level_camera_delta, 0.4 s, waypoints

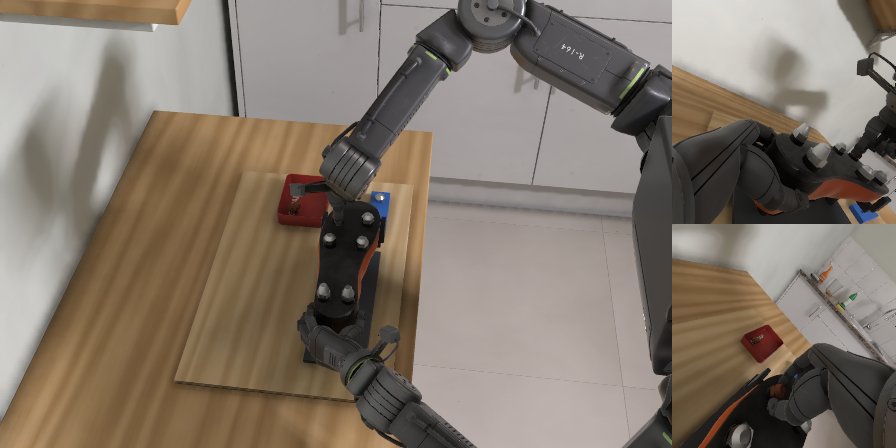R 1 966 1061, 0 100 0, -5 0 100, 9, tips 13 24 104, 13 55 105, 5 36 62, -8 33 55, -18 33 50. L -1 1011 883, 14 26 96, 99 0 -15, 59, tips 13 -5 105, 17 -77 106, 3 -76 105, -10 -74 102, -23 -73 92. Base. Camera 1118, 0 68 73, 100 0 0

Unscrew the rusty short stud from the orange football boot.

R500500501500446500497t500505500i500498500m499500500r500501501l500499500 L500500500500500500485t502469495i500515500m500509499r501505500l500499499 B500500500
